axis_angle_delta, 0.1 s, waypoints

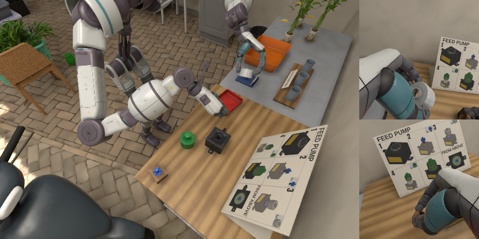R 672 -93 1009, 33 59 -74, 81 -58 -10, 0, tips 22 45 153, 24 73 155, 9 55 81. L 676 92 1103, 17 -64 -75, -97 -26 0, 50, tips 21 -21 153, 30 -92 155, 6 -91 154. Base. Camera 820 -619 1674, -35 44 -82, 81 58 -3

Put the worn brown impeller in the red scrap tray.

right position: -3.2 9.5 -0.9; rotation: 0.02 0.01 1.00 6.3; gripper: 0.1; thumb: 0.0 0.3 -0.1; index: 0.1 -0.4 -0.1; middle: 0.0 0.0 0.0
left position: 0.0 -0.1 0.0; gripper: 3.5; thumb: 0.4 -3.7 -1.0; index: -0.1 2.4 -0.6; middle: 0.1 1.2 -0.3
base: 0.0 0.0 0.0
